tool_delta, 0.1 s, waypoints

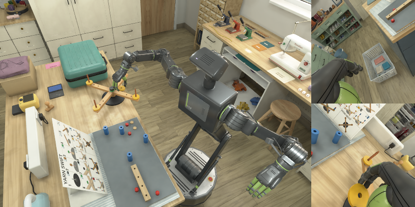R -242 976 1089, 1 100 0, -78 1 -62, 45, tips 15 12 125, 24 72 125, 7 72 125, -10 41 59, -22 41 54. L 472 944 395, 0 100 0, 86 0 52, 96, tips 15 12 123, 21 -106 124, 4 -106 125, -13 -107 122, -28 -104 102. Base. Camera 1150, 0 72 69, 100 0 0

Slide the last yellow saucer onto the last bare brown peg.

R453472493500499518485t501507499i500497499m500498499r500500501l500500500 L500500500500500500500 B500500500
